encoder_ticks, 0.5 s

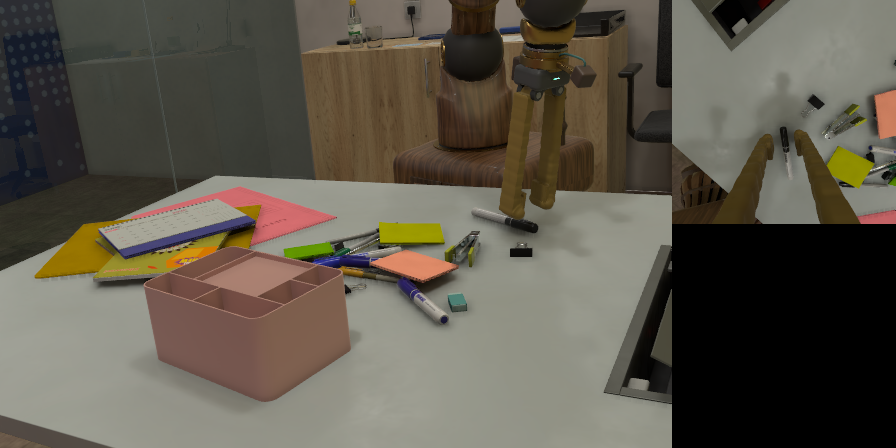R joints -49 30 115 -8 43 153, 498 509 54, -2 -18 -98, 99 -13 0, 42. Camera 1446 1223 425, -59 -75 -31, -76 64 -10
1486,2394,3360,1956,2539,3793,42

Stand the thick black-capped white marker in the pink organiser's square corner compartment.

1487,2418,3369,1950,2506,3800,42
